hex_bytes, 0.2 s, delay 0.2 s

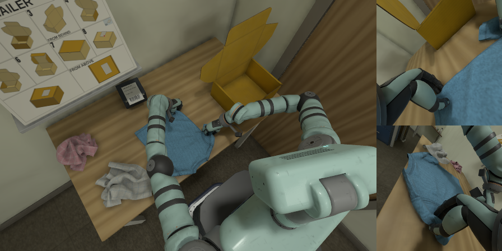R 136 884 369, 0 100 0, -100 0 -7, 18, tips 13 23 104, 18 54 105, 4 54 105. L -34 884 493, 0 100 0, -65 0 -76, 18, tips 12 -24 104, 18 -55 105, 4 -54 105. Base. Camera 897, 3 91 42, 100 -3 0

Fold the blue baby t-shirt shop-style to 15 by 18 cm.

7FC829809800800800ED28018288018007DE8018007D77FF80C81D805800800800E5F80A7EF80A80081F801800827801800800800
